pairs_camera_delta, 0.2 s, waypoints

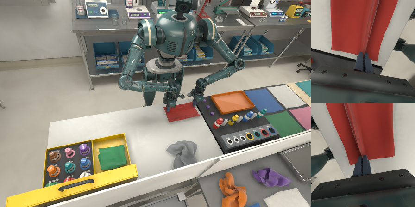R 90 46 1187, -9 71 70, 30 69 -66, 2. L 298 10 1250, -8 71 70, -29 -69 66, 3. Base. Camera 961, 13 -62 -77

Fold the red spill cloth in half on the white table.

R: position x=-1 y=+1 z=+1 rotation rx=+4.7 ry=-1.2 rz=+1.4 grip=+10 | L: position x=+0 y=+1 z=+1 rotation rx=+5.1 ry=-0.7 rz=+1.4 grip=+9 | base forward=+0 left=+0 turn_left=+0.0
